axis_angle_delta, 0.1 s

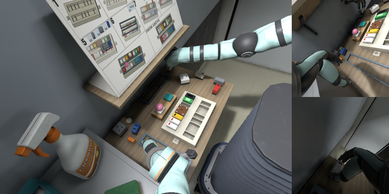R 620 -206 37, 34 -2 -94, -4 -100 0, 40, tips 13 12 105, 17 64 105, 3 65 105. L 404 294 122, 0 0 -100, -94 34 0, 50, tips 13 -8 104, 17 -71 106, 4 -71 105. Base. Camera 269 408 671, 43 -44 -79, -82 -56 -14

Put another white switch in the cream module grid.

right position: 0.0 0.0 0.9; rotation: 0.09 -1.00 0.00 2.8; gripper: 2.5; thumb: 0.1 2.1 -0.4; index: 0.0 -1.4 -0.2; middle: 0.0 -0.8 -0.2
left gripper: 5.0; thumb: 0.0 0.0 0.0; index: 0.0 0.0 0.0; middle: 0.0 0.0 0.0
